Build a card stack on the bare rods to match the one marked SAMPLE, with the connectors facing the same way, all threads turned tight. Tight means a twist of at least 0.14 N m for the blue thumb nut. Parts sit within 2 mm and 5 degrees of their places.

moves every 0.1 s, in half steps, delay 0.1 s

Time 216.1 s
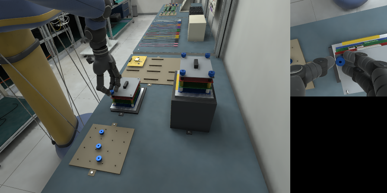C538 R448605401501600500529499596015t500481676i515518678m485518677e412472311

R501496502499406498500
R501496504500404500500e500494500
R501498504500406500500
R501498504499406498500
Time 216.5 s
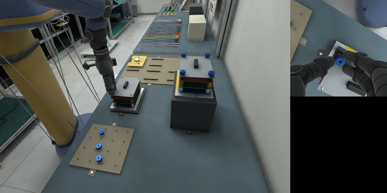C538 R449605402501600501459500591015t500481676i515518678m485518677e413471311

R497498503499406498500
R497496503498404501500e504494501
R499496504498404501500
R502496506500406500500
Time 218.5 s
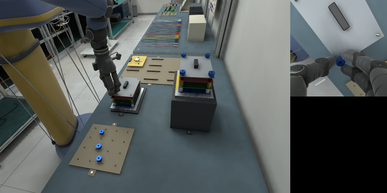C538 R448606403500600500574500432008t500484676i515515679m485515678e417469313

Rt500503499i500497499m500499500
Rt500507498i500495498m500498499
Ri500494498m500497499
Rt500504498i500495498
R499496503500514500500t500505498i500494498m500497499
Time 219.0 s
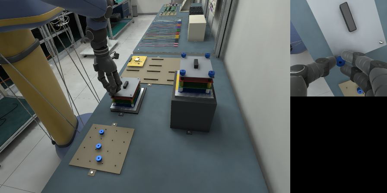C538 R448606403500600500577500436007t500485676i515514678m485514677e417469313

R499496503500552500500e496498499
R499498504500582500500
R501498504500594500500t500506498m500496499
R501496502500594500500t500507498i500494498e490502495
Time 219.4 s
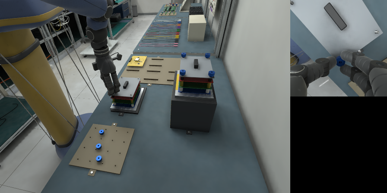C538 R448606403500600500543500410006t500485676i515513678m485514677e416470313

R501496502499596498500
R501498502500596500500
R501498502500594500500e493502498
R500496500500596500500
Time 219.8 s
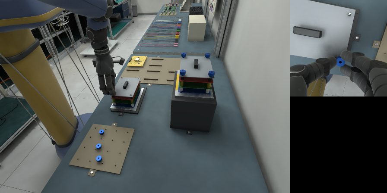C538 R449606403500600501472501404006t500485676i515513678m485513678e416470312

R500496500500594500500
R500498500500594500500e493500498
R500498500500594500500
R499496498500594500500
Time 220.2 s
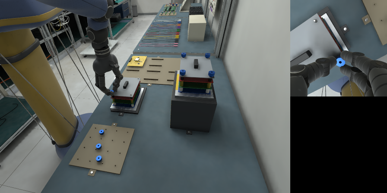C538 R449606403501600501416501446006t500485676i515513678m485514678e415470312

R499496498500594500500
R497498499498594501500e494500496
R497498499498594501500
R497496499500594500500
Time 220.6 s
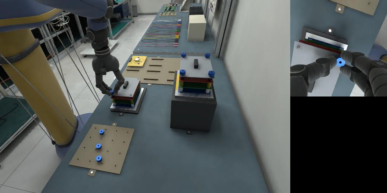C538 R450606402501600501401501515006t500485676i515513678m485514678e414471312

R496496499500594500500
R496498499500594500500e492498496
R496498499500594500500
R496496499500596500500
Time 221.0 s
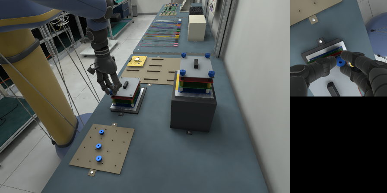C538 R449606402501600501435500576006t500485676i515513678m485514678e413472311

R494496502500596500500
R494498502500594500500e495498497
R494496502500594500500
R494496502500594500500
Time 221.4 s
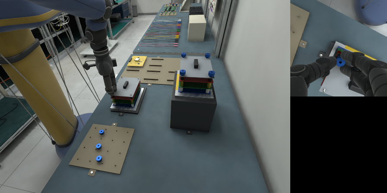C538 R449606401501600500501500600006t500485676i515513678m485514678e412472311

R495498504500596500500
R495496504500596500500
R495496504500594500500e496502499
R497496505500594500500m500495498
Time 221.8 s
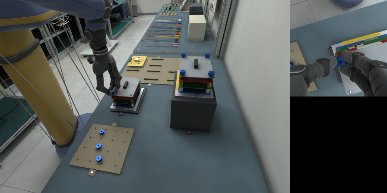C538 R448606402501600500567499575006t500485676i515513678m485514678e412473311

R497496505500594500500e497498497
R497496505500594500500t500504499i500497499m500497499
R497496505500594500500t500501500i500499500m500499500
R497496505500594500500t500499500i500501500m500502500
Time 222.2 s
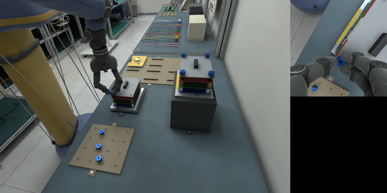C538 R448606402501600500599499513006t500485677i515514678m485514678e412474311

R499498504500562500500t500498500i500503500m500503500e497498497
R499498503500524500500t500497500i500504500m500504500
hold
Rt500498499i500502500
